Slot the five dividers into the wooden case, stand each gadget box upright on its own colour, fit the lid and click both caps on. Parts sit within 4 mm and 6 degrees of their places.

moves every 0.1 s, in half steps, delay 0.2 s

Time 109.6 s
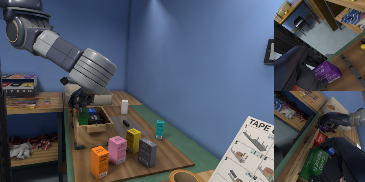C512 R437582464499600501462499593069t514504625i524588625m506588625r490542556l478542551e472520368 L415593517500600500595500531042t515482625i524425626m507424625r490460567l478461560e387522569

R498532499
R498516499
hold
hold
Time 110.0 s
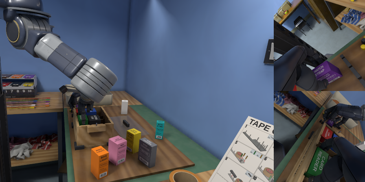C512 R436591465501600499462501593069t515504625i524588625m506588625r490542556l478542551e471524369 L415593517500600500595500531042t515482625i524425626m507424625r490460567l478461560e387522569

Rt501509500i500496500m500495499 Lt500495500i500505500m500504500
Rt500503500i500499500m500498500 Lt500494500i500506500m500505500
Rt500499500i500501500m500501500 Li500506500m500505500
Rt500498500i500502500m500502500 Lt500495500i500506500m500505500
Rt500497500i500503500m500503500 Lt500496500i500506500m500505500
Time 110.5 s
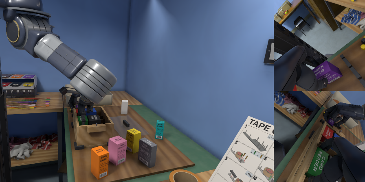C512 R436591465501600500462501593070t515503624i524589625m506589625r490542556l478542551e471524369 L415593517500600500595500531033t515477625i524430626m507429625r490460567l478461560e387522569

Rt500496500i500504500m500504500 Lt500500499i500501500m500505500
R498500499i500505500m500505500r500500503l500498504 Lt500498500i500502500m500501500
Rr500499504l500499503 Lt501493499i499504499m500501499r500500499l500500499
Rr500498507l501498506 Lt501488498i499506499m500502499r500500497l501500497
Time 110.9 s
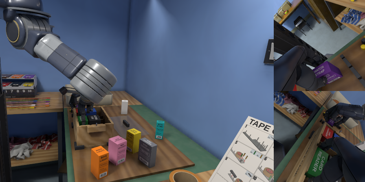C512 R436591465501600500462501593080t515499624i524594625m506594625r490542557l478541552e471524369 L415593517500600500595500531028t515477625i524434626m507433626r490460567l478461560e387522569

Lt501486497i499507498m499505498
R497496498r500500503l500500503 L498494499r500500497l501499497
R498474499r500500502l500500502 L498472499i499508498m500506498r500500497l501500497e501482506
R502450497r500500502l500500502 L498444499r500500497l500500498e501470510
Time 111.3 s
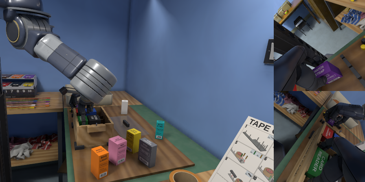C512 R436591465501600500462501593082t515498624i524595625m506595625r490541564l479539558e471524369 L415592517500600500595500531025t515474625i524434626m506433625r490460563l479461557e387522569

R513434482500496500500 L498418499r500500497l500500498e500458514
R532434468500492500500 L498400499e508432517
R553456450500486500500 L498394499r500500497l500499498e513404517
R569480435500482500500 L504398493e517402511
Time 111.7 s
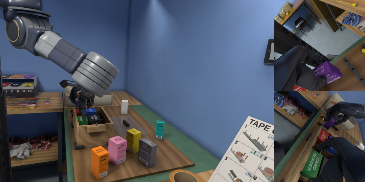C512 R439580462501600500460501592082t515498624i524595625m506595625r490541565l478539559e472513365 L415578517500600500595500531025t515474625i524435626m507433625r490460560l479460554e388511572

R575494429500482500500 L533422478500498500500e542438493
R575500429501482503500 L564452462503496499500t502487497r500499499l500499498e574474476
R577502430501482503500 L584478454504494498500e589494464
R577502430500480500500 L591496449504494498500e593500454
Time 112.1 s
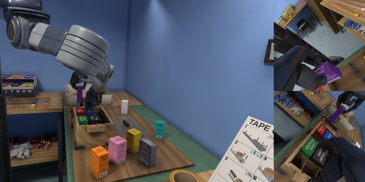C512 R454576448501600500449501586082t515498624i524595625m506595625r490541565l478539560e464506351 L420559514501600501595499532025t515474625i524435626m507434625r491460558l479460553e397497571

R574502431498480499500 L590506451504494498500r499499499e586506450
R573504430500482500500 L583512455504494498500e575510448
R569512432500482500500 L562518466504496498500e556510457
R562522442498484499500 L537522479502498497500r500498499e536508469
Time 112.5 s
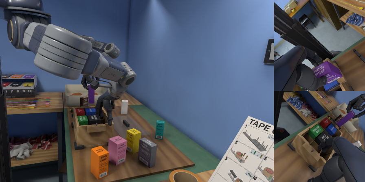C512 R472576433500600500437500578082t515498624i524595625m506595625r490541565l478539560e459507347 L441559503501600504593497536025t515474625i524434626m507434625r490459557l478459551e417498560

R541530462498488499500 L515516491e517506485
R520534480 Le501506498
R506522494498498499500
R500506500
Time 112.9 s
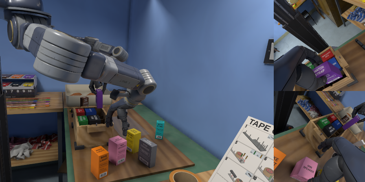C512 R484582421499600501430499571082t515498624i524595625m506595625r490541565l478539560e459509348 L449562499502600506593496538025t515474625i524434626m507434625r490457556l478459551e421499556

hold
hold
R497516501t500504500i500496500m500495500 L496504502503496499500
R499536502t500505500i500495500 L495510504503494499500
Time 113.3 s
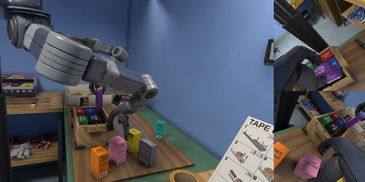C512 R484584421500600500429500571082t515498624i524595625m506595625r490541565l478539560e460510349 L448562499502600505593496538025t515474625i524434626m507434625r490457556l478459551e421499556

R499540502t500505500i500495500m500495500 L496510502
R497532501t500502500i500499500m500499500 L497508501500498500500
R497518501t500506500i500497500m500496500r500500499l501500499 L497520501
Rt500502500i500499500m500499500r500500501l501500500 L497532501
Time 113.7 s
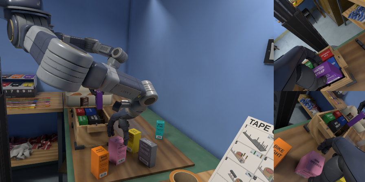C512 R485591421500600500429500571072t515503624i524590625m506590625r490541565l478539560e460515350 L448564500502600507591495540025t515474625i524434626m507434625r490457556l478459551e421501556

Rt500506500i500496500m500496500r500500499l500500499 L498532506e501510498
R498498499t500499500i500499500m500500501r500500501l500500501 L498530511
Rm500501500 L497528508
R497498501i500501500m500501500 L497530505
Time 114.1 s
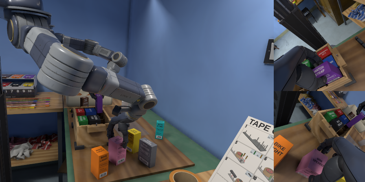C512 R485593421500600500429500571064t515508624i524587625m506587625r490541565l479539559e460515350 L448571500502600507591495541025t515474625i524434626m507434625r490457556l478459551e420504556

L500536504494500501500
L501542506491500504500
L500540504493500503500e498522496
L498532503497500501500e500514496
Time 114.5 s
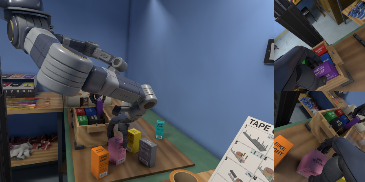C512 R485593421500600500429500571067t515506624i524588625m506588625r490541566l479539560e460515350 L448579501501600504591497541025t515474625i524434626m507434625r490457556l478459551e420509556

L499518502e503508495
hold
hold
hold
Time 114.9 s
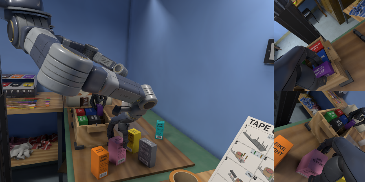C512 R485593421500600500429500571067t515506624i524588625m506588625r490541566l479539560e460515350 L449584502500600502591499541025t515474625i524434626m507434625r490457556l478459551e420511555

Rt500504500i500496500m500496500 Lt501490498i499506498m499504499
Rt500505500i500495500m500495500 Lt500497500i500502500m500501500
Rt500505500i500495500m500495500 Lt500501500i500499500m500499500
Rt500504500i500495500m500495500 Lt500502500i500498500m500498500
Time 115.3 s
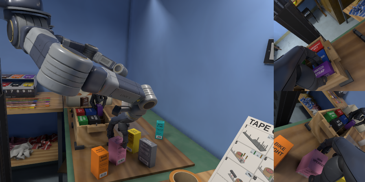C512 R485593421500600500429500571060t515509624i524584625m506584625r490541566l479539560e460515350 L449584502500600502591499541026t515474625i524433626m507433625r490457556l478459551e420511555

Rt500504500i500495500m500495500 Lt500504500i500497500m500497500
Rt500504500i500495500m500495500 Lt500505500i500497500m500496500
Rt500501500i500499500m500499500 Lt500514500i500488499m500489500r500502504l500500503
Rt500505500i500499500m500498500r500500499l500500499 Lt500522499i499484499m500485499r500501504l500501503
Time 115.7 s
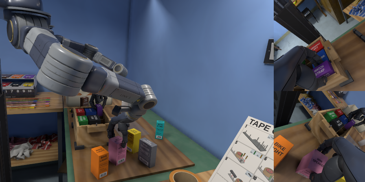C512 R485593421500600500429500571053t515511624i524580625m506580626r490541566l479539560e460515350 L449584502500600502591499541030t515475624i524430626m507429626r490457556l478459551e420511555

Rt501510499i499497500m500497499r500500497l500500497 Lt500519499r500502507l501502506
Rt501512499i499495500m500495499l501500497 Lt500506500m500495500l500501503
R497494501r500500497 L496494500t499498501i500499500r500499503l500500503
R497474501t500512499i500493499m500493499r500500497l501501497 L496474500r500500502l500500502
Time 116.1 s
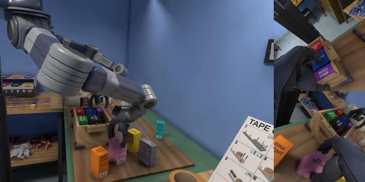C512 R485593421500600500429500571052t515513624i524580626m506580625r490541564l479539558e460515350 L449585502500600502591499541066t515496624i523414625m507415625r490460563l479460556e420511555

R497448501e503470492 L494456506r500500502
R497422501r500500497l500500498e504456490 L480458532498494499500l500500501
R496404502498498499500r500500497l500500498e502450489 L462468561497488501500r500501501l501500501
R490398508498494499500e504448493 L450482579499486502500
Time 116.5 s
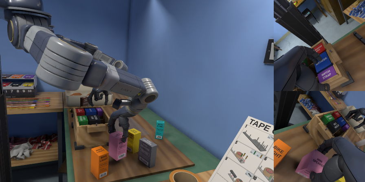C512 R485582421500600500429500571051t515513624i524579625m506579626r490541560l479540555e459509348 L447578505501600502591499543062t515492625i523415625m507415625r490459565l478460558e416508559

R482404517498486499500r500501497l500501498e512448503 L445494586500484500500
R468422532497470498500 L448500586500484500500
R454442547495454497500 L448502586500484500500e418492533
R444466555495446497500r499501499l500501499 L447504585499484502500e416488528
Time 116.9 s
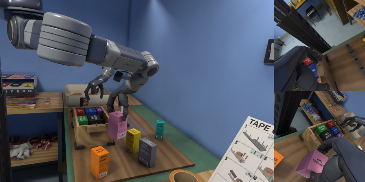C512 R481562425502600498421502561051t515513624i524579625m506579626r491541557l479541552e462498349 L436575523500600501585499553062t515492625i523415625m507415625r490460566l479460559e398505570

R443486556496444495500 L447502585500484500500e421484521
R443496556496444495500 L448502586500484500500e422490515
R441500555496444495500 L447502585500484500500e431492508
R441500555497444493500 L448502583500484500500e436490504
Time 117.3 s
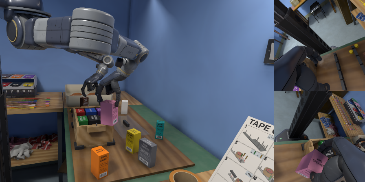C512 R469557437507600496403507523051t515513624i524579625m506579626r490542556l478542551e474495364 L425576542500600500577500563062t515492625i523415625m507415625r490460566l479460559e378502575

R442502554500444493500 L448502583502484501500e441494500
R445506550500446493500 L451510578502484501500e452500498
R451510544499452494500 L457522568500486500500e466502497
R464516531499466497500 L470530547500492500500
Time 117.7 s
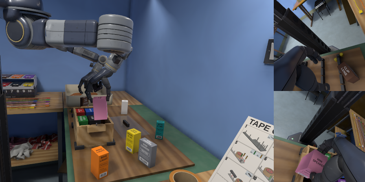C512 R456558451514599499404513475051t515513624i524579625m506579626r490542556l478542551e483493385 L412578563500600500568500573062t515492625i523415625m507415625r490460566l479460559e364501575

R479520518501480498500 L485532524502496501500
R492514505501490498500 L495520504
hold
L499498497501500498500
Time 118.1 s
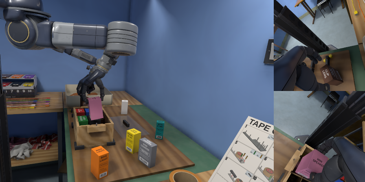C512 R452562455515599501409515462051t515513624i524579625m506579626r490542556l478542551e485496395 L409584568500600500566501576062t515492625i523415625m507415625r490460566l479460559e362504575

hold
hold
L499498497
R499500497
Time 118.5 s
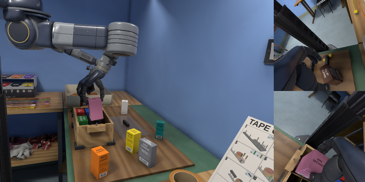C512 R452562455515599501409515462051t515513624i524579625m506579626r490542556l478542551e485496395 L409584568500600500566500576062t515492625i523415625m507415625r490460566l479460559e361504575

R500500496
hold
hold
hold
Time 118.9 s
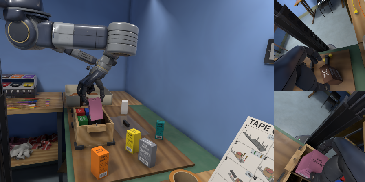C512 R452562455515599501409515462051t515513624i524579625m506579626r490542556l478542551e485496395 L409584568500600500566500576062t515492625i523415625m507415625r490460566l479460559e361504575

R498506496502500501500 L498518496
R496516495503502499500 L499536494
R496526495e499510497 L499540494
R498532496e500514500 L499534497
R503534495e499518502 L498518499
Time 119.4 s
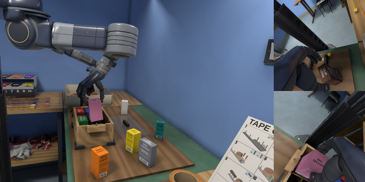C512 R452564454516599502408515463051t515513624i524579625m506579626r490542556l478542551e485497394 L409589567500600500566500576062t515492625i523415625m507415625r490460566l479460559e362507574

R505530492e498516499 L498504499
R503524492e499508497 L499498497500500500500
R499518494
R495512497t502513499r500501499
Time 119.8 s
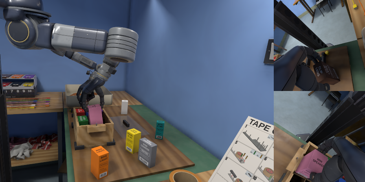C512 R453572453515599502408515463051t515513624i524579625m506579626r490542556l478542551e485500394 L409593568500600500566500576062t515492625i523415625m507415625r490460566l479460559e363509574

R495508497501500503500
R501510498500500507500
R510514499500500512500
R514524500499500513500
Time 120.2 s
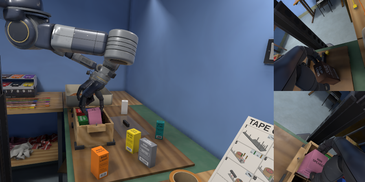C512 R452575453513599502408513463051t516513625i524579625m506579626r490543556l478542551e485503394 L409593568500600500566500576062t515492625i523415625m507415625r490460566l479460559e363509574

R513534501498500515500
R509544501499500513500
R506550499499500509500e495530511
R504544498e497520512
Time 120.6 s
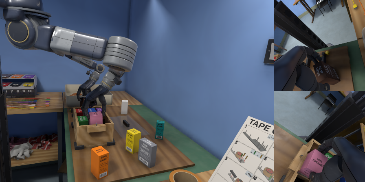C512 R455581454503600501407503463051t516513625i524579625m506579626r490543556l478542551e484510395 L409593567500600500566500576062t515492625i523415625m507415625r490460566l479460559e363509574

R501532498t500512498e497516508
R498516499e498510503
Re499504502
hold
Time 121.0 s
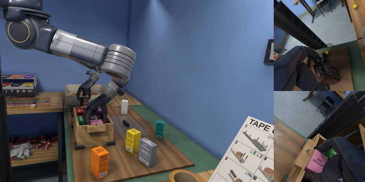C512 R455590454500600500407500463051t516513624i524579625m506579626r490543556l478542551e483513396 L409593568500600500566500576062t515492625i523415625m507415625r490460566l479460559e363509574

hold
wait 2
L498498496
hold
hold
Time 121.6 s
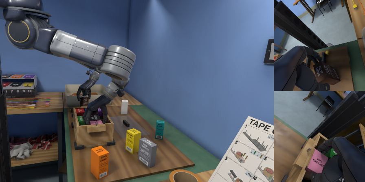C512 R455590454500600501407500463051t515513624i524579625m506579626r490543556l478542551e483513396 L409593567500600500566500576062t515492625i523415625m507415625r490460566l479460559e363509574

hold
Rt500506500i500497500m500497500 Lt500497500i500505500m500505500
Rt501500500i500499500m500499500
Rt500499500i500502500m500501500 Lt500497500i500505500m500505500
Rt500498500i500503500m500503500 Lt500497500i500505500m500505500
Rt500497500i500504500m500504500 Lt500497500i500505500m500505500
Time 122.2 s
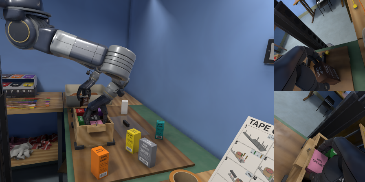C512 R455590454500600501407500463053t516511624i524579625m506579626r490543556l478542551e483513396 L409593567500600500566500576055t515490625i523419625m507419625r490460566l479460559e363509574

Rt500493500i500507500m500508500r500499502l500499501 Lt500496500i500505500m500505500
Rt500495500r500497503l500499504 Lt500496500i500505500m500505500
Rt499497500r500498506l500499503 Lt500500499i500501500m500501500
Rr500499504l501499505 Lt500495499i500501499m500502499
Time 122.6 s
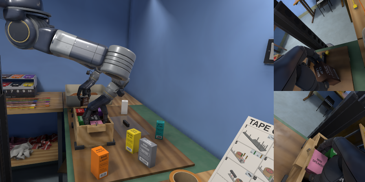C512 R455590454500600501407500463065t516506624i524586625m507586626r490542557l478541552e483513396 L409593567500600500566500576048t515487625i523424625m507425626r490460566l479460559e363509574

Lt501490499i500503499m500503499r500500498l500500498
Rr500500502l500500503 Lt501487499i500505499m500505498r500500497
Rt500501500r500500502l500500502 Lr500500497l500500497
R498488496r500500502 L499484497t501488499i499507500m499507499r500500497
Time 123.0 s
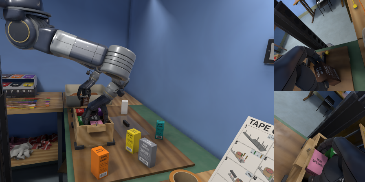C512 R455590454500600501407500463068t515505624i524588625m507589626r490540562l479540557e483513396 L409593567500600500566500576046t515486624i524425625m507425625r490460565l479460558e363509574

R498464496r500500502 L499460497m499507499r500500497l501499498
R502450485502508501500r500500502e504472474 L498432496r500500497l501499498e493460503
R507448462499522502500r500500502l501499501e497468441 L498408496e490446505
R515462439500536500500e482480408 L501398491500498500500r500499497l500500498e490446505
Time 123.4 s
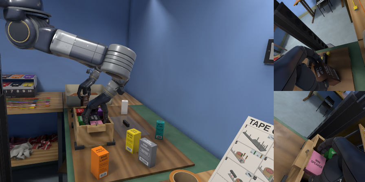C512 R456584453500600501406500465068t515505624i524588625m507589626r490540565l478540559e484510393 L409585567500600500566500576045t515486624i523426626m506426625r490460561l479460555e361504575

R521484421500548500500e467488384 L508398479500494500500e493452500
R524498413500554500500e450490376 L518412460499488502500t500488498l500500498e499462497
R523502411500556500500e437492382 L531436437499482502500r499499498l500499498e507476500
R523502411499556502500e427490390 L540460419498478499500e518492502
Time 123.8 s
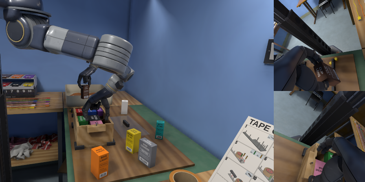C512 R460579437500600501400500499068t515505624i524588625m507589626r490540566l479539560e476506369 L411563563500600500562500579045t515486624i523426626m506426625r491459558l479460552e359493575

R524500413499556502500e420490402 L545480410498474499500e522502502
R524502413500556500500e414490412 L544492407498472499500r500498499e528508504
R524502413498556499500e411490424 L544498407497472498500e531512503
R523504415498554499500e413494440 L545500406497472498500e535514501
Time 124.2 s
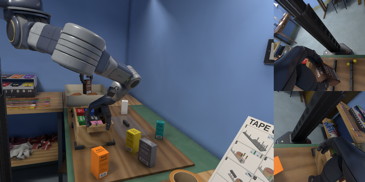C512 R465579420500600501407500536068t515505624i524588625m507589626r490540566l479539560e458504346 L420557546500600499548500588045t515486624i523426626m506426625r490459556l478459551e363492575

R521508421500548500500e421494453 L547500407498472499500e542514505
R515514439500538500500 L547502407498472499500e544514502
R510520461500524500500 L547502407497472498500e548508499
R505518482500514500500 L546502408497472498500e552504497
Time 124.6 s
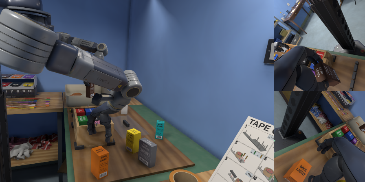C512 R470581402500600500428500570068t515505624i524588625m507589626r490540566l479539560e441503335 L430557526500600499529501596045t515486624i523426626m506426625r490457556l478458551e372495576

L546502408498472496500e555504495
R498500499 L546500408498472496500e560500491
L544500407498472496500e569496484
L545500406499472497500e578488478
